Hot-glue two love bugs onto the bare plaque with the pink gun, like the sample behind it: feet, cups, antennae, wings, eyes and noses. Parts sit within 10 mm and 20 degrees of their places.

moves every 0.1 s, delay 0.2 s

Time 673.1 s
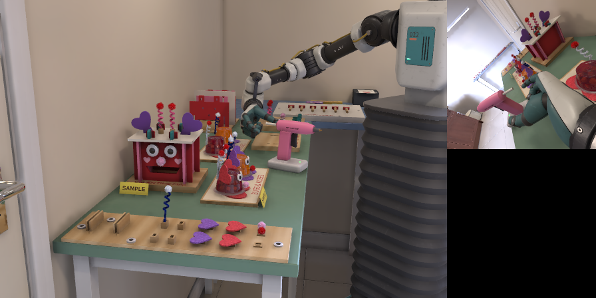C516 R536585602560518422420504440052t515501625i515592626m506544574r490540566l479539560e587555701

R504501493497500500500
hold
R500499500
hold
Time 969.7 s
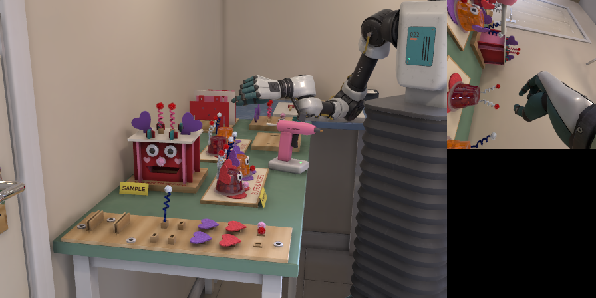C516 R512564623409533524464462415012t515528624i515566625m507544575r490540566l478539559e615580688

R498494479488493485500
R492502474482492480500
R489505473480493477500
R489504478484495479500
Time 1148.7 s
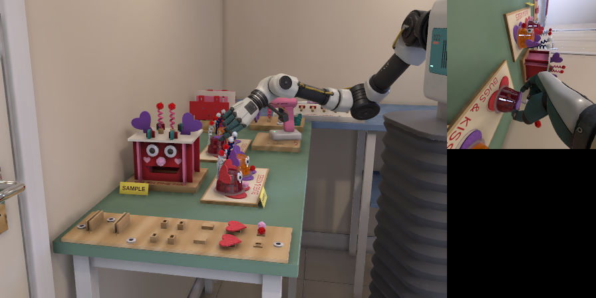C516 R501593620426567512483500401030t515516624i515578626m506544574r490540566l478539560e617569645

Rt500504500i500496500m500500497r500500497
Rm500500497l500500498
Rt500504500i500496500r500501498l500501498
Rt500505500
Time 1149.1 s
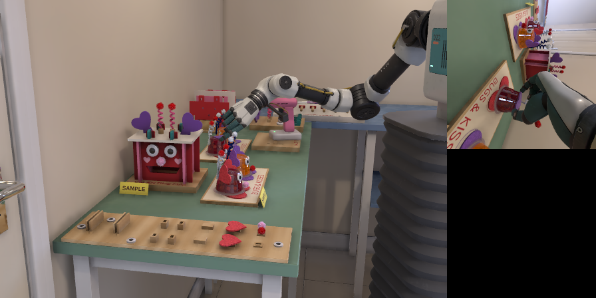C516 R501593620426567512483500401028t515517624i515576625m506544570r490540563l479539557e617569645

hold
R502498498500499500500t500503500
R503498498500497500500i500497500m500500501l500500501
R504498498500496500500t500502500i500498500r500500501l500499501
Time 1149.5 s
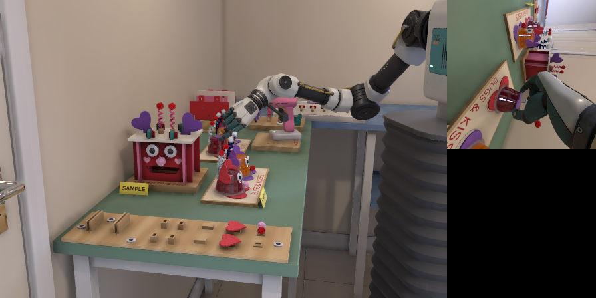C516 R501593620426567512483500401026t515518625i515576625m506544569r490541561l479540555e617569645

R504499499500496500500m500500502
R503499499500496500500t500501500m500500502r500500502l501499501
R503499499500496500500i500499500l501500501
R503498498500496500500m500500501l500500501
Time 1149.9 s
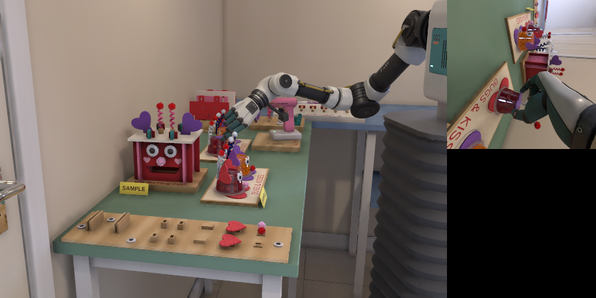C516 R502593619426567508488499401027t515518625i515575626m506544570r490541562l478539556e617568647

R503498498500496500500m500500501r500500501l500500501
hold
Rm500500501
R501498499r500500501l500500501
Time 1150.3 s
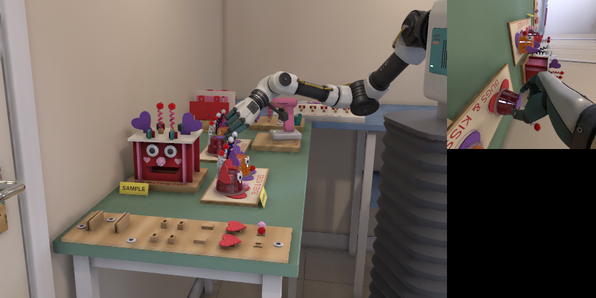C516 R503593619426567505493499400027t515518625i515576626m506543571r490541563l479539557e617567648

hold
hold
Rt500501500i500499500
Rt500501500i500499500l500500499
Rt500498500i500502500r500500499
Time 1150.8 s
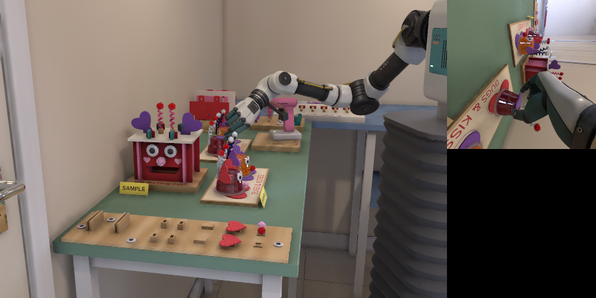C516 R503593619426567504494499400027t515518625i515576626m506543572r490541565l478539559e617566648

Rt500495500i500505500
Rt500492500i500508500r500500501l500500501
Rm500500501
Rt500497500i500503500m500500502l501500501
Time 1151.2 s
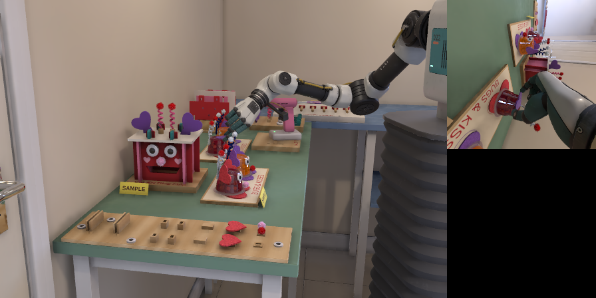C516 R503593619426567504494499400030t515516625i515578626m506543572r490541564l478539558e617566648

Rl501500501
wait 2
R506490499r500500501
R513480499
R522469499501499501500
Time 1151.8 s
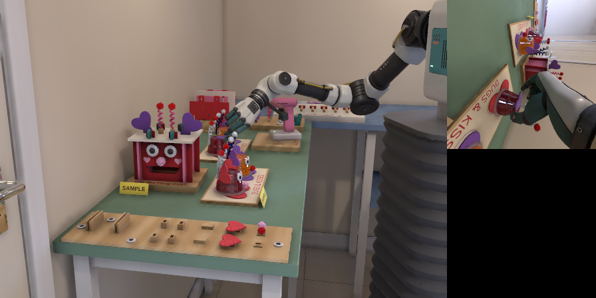C516 R503593619426567504494499400039t515510625i515584626m506543574r490541565l479539559e617566648

R528463497504497501500
R529457493512491502500
R525457491522485502500
R516465498531485502500
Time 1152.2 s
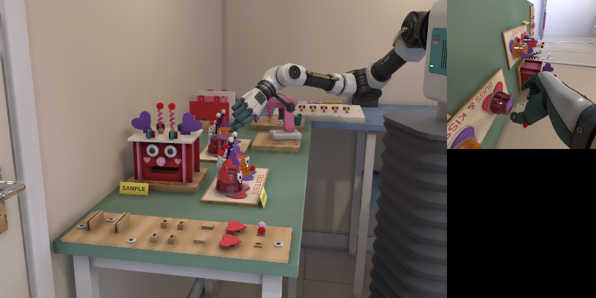C516 R509584619425566505495501400039t515510625i515584626m506543574r490541566l479539560e622554659

R507476509536489502500
R502489519538496501500
R502500522538500501500
R512512518537502499500
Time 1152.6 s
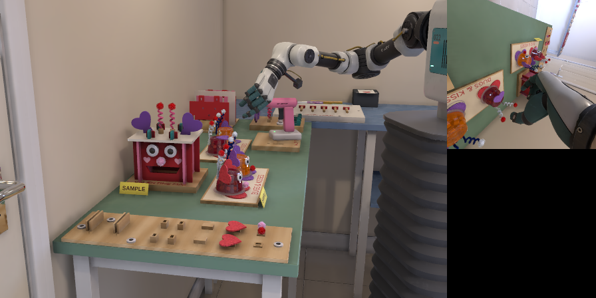C516 R517570619422560514511536407039t515510625i515584626m506543574r490541566l479539560e621541666

R524521512536501498500
R540528509536499495500
R552531510536497494500
R561530514536494492500
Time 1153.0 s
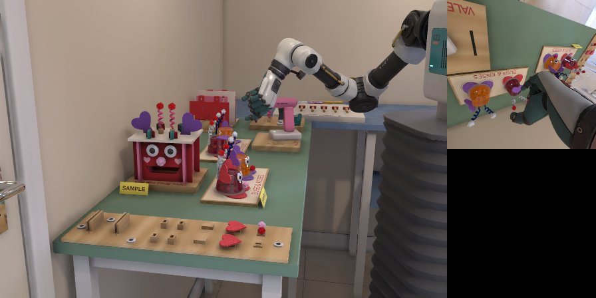C516 R520573627421547540511575434039t515510625i515584626m506543574r490541566l479539560e617568647

R564526519536491492500
R561518522537489491500
R556510524537487490500
R548503522537486489500
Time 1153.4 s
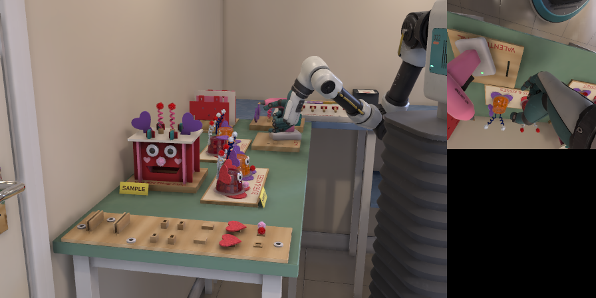C516 R541583633420532552522594475039t515510625i515584626m506543574r490541566l479539560e635584629

R541498521536484488500
R533495518535484488500
R526494516535484488500
R519495514535484488500
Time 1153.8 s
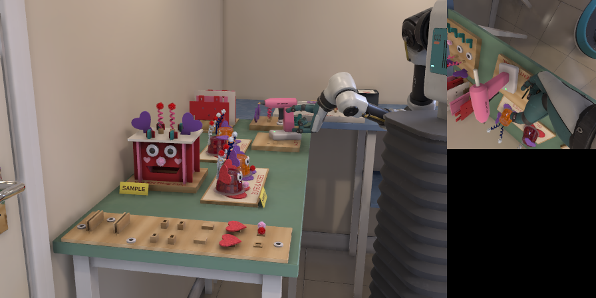C516 R559585642414518548534591526039t515510625i515584626m506543574r490541566l479539560e660581629

R513496514535484487500
R507498516535485488500
R501500518536487489500
R496500521536489491500
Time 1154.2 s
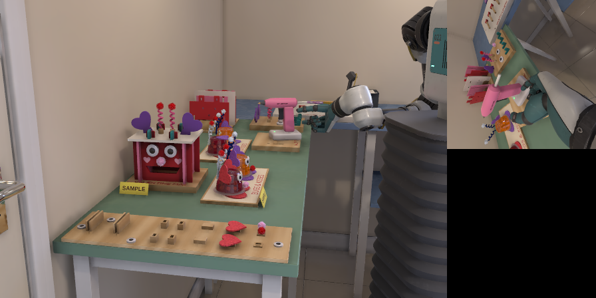C516 R568583648407513535535562570039t515510625i515584626m506543574r490541566l479539560e674570638

R492499523535491493500
R491498521530493496500
R492498516523495498500
R495497509513497499500
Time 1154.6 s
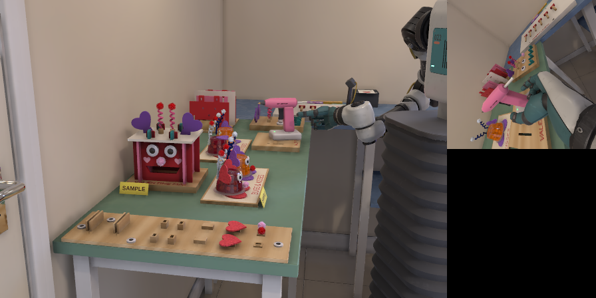C516 R567583656404511526528519594039t515510625i515584626m506543574r490541566l479539560e673558650

R497498504506499500500
R499498500
hold
hold
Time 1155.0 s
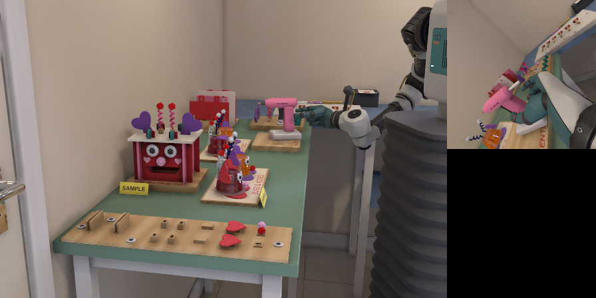C516 R565582661403507523523497597039t515510625i515584626m506543574r490541566l479539560e669554655

hold
hold
R498500499
R497500498
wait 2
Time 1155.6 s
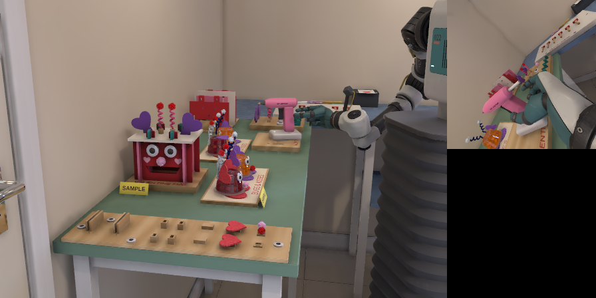C516 R565582661403507523523497597039t515510625i515584626m506543574r490541566l479539560e670554655

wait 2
Rt500497500i501504500m500500505r500499501
Rt500490500i503511500m499503522r500497513l501498506
Rt500483499i505518499m498525543r498514542l500501528
Rt500482498i505517498m498557543r496550553l496526546
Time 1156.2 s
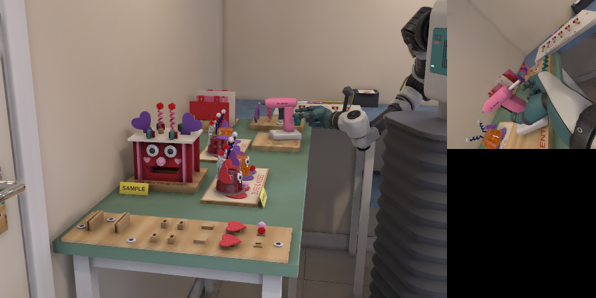C516 R564583661403507523523497597040t515510625i515585626m506543575r490540567l479539560e670555654

Rt500487498m499558525r497566537l492561536
Rm500532506r499551511l492560513
Rm500514500r501520499l497537495
Rm500505500r501507498l500513494
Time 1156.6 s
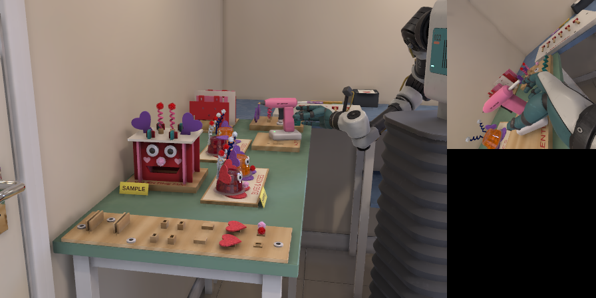C516 R564583661403507523523497597094t515490623i520605624m504593626r487583623l476566608e670555654

R496499500t500507502i500491502m500492500r500494499l501495503
R485502502t500512501i500491501r500489500
R473505505t500508501i500492501m500489500l500496502
R465506507t500504500i500496500r500495500l500499501
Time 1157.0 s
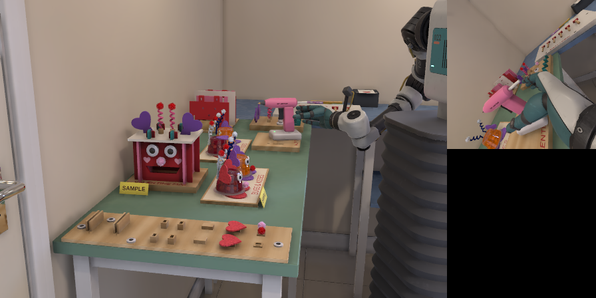C516 R564583661403507523523497597094t515491624i521600625m504599626r488601621l472598606e669556654

R463505508i500499500m500500499
R464503508t500511501i500495501m500499500l500499501
R469501506t500504500i500498500
R478500504t501510501i500495500m500496500
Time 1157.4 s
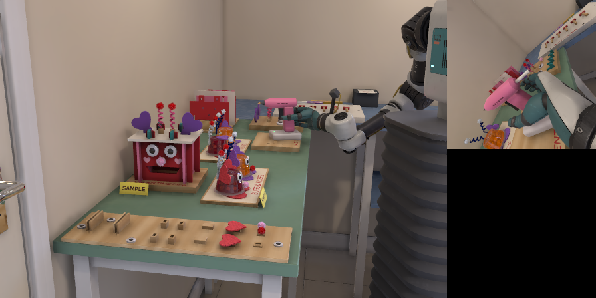C516 R553585663403507523523497597081t515498624i521595626m504593625r488593622l472595607e663563651

R486499502t500497500i500503500m500500499
R493499501i500501500m500501500
Rt500495499
Rt500498499
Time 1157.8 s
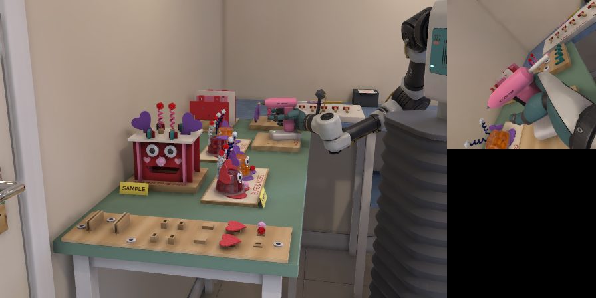C516 R543586666403507523523497597070t515506625i521591626m504591625r488593622l473593608e657568648

R500499499500501500500l499502499
hold
Rl500502499
Rt500502500l500500501
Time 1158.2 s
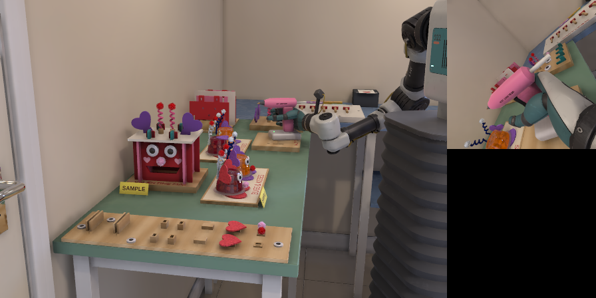C516 R543586666403507523523497597076t515501624i521592626m504593625r488593622l473593608e656569648

Rt501506500i500486500m500485500r500484500l496501500
Rt501505500i501484501m499488502r498486501l497485504
Ri503492502m498492503r498482498l498483504
Ri502492501m499492502r499483497l499483503
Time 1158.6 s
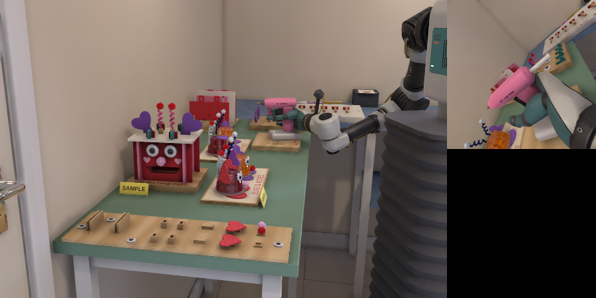C516 R543586666403507524524497597071t515503624i521589626m504589626r488589622l472592608e656569647

Ri500491501m500489501r501483496l500483501
Ri499489500m501488500r502484494l501483499
Ri499489500m501488499r502485493l503484498
Ri499487498m501487498r502486492l506485497
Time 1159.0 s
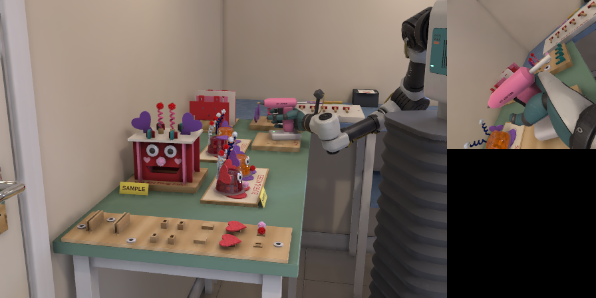C516 R543586666403507524524497597053t516507624i523574628m503575628r486565619l469571613e656569647

Ri499487497m501487497r502487491l507487495
Rr502488490l508488495
Ri500496499r501489490l507488493
Rr501490489l505488492
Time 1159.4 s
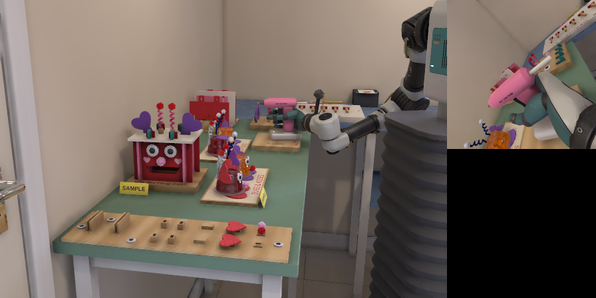C516 R543586666403507524524497597037t516507624i521558626m504559627r489546609l475549609e656569647

Rr501491488
Rt501505500i500497499m500498498r501494492l502497496
Rt502519500i499492496m501487492r501494489l501503500
Rt503527499r501494487l503497496
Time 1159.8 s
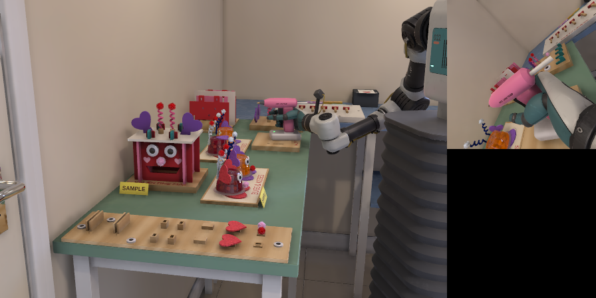C516 R543586666403507524524497597033t516507624i521554625m504555625r490533595l480535600e656569647

Rt502523499i500494496m500490492r501495488l504496494
Rt501515499i500496496m499496494r500498491l504494493
Rt498501501i500496497m500497495r500500492l506495493
Rt496487501i499496496m500498495r500499491l506495492
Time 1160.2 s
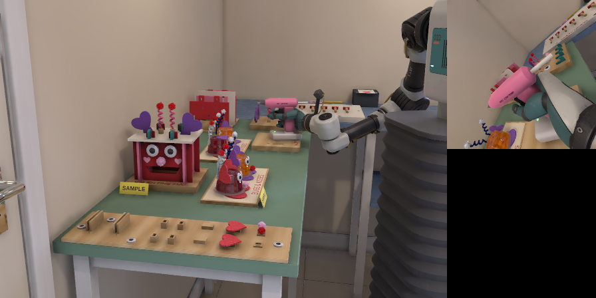C516 R543586666403507524524497597000t519529624i520546621m505542617r492526581l481532596e656569647

Rt494475500i499496496m500498495r500499490l506495491
Rt494469498i500497496m500498495r500499490
Ri500497496m500498495l505498495
hold
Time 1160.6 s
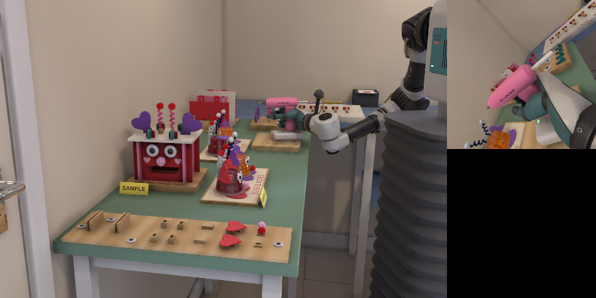C516 R543586666403507524524497597006t515518626i520540616m505538609r492524575l483528590e656569647

hold
hold
R499497498
R499486498
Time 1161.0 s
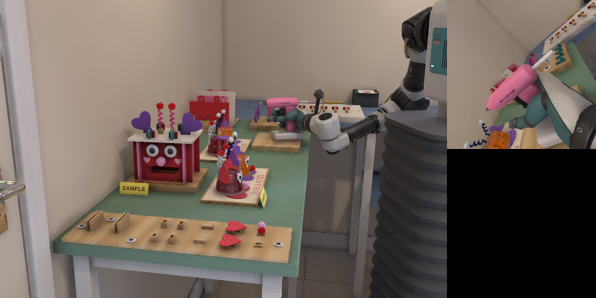C516 R543586666403507524524497597026t511496624i520538612m505536605r492523573l484527588e656569647

R499472499499500501500
R498459503494504509500
R497454506488508517500
R496451509483512525500
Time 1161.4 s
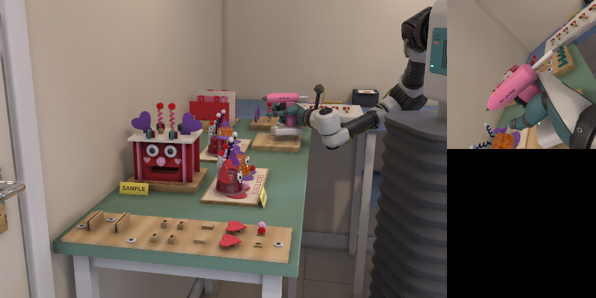C516 R543580666403506524524498597026t511496623i520538612m505536605r492523573l484527588e655566650

R497451509480514529500
R499453510478515531500
R500456509478514532500
R500458508478513532500
